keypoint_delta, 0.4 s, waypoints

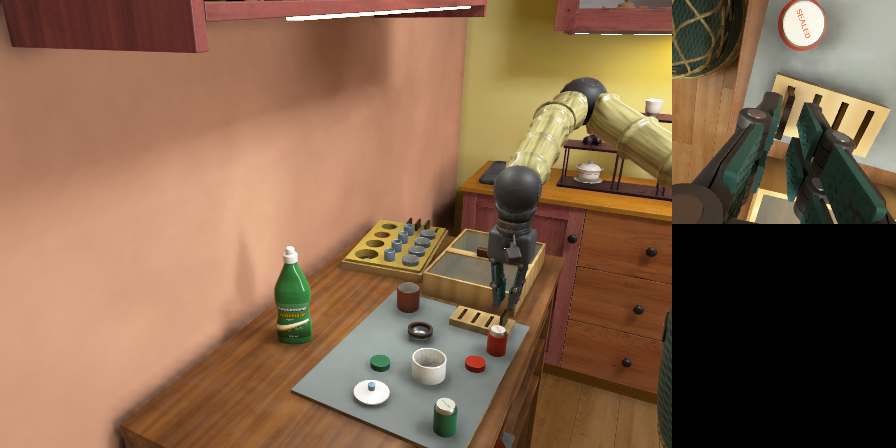R 335 561 960, 1 100 -1, -85 1 53, 16. Camera 1408, -1 38 92, 100 2 0

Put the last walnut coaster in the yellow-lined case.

R500535500
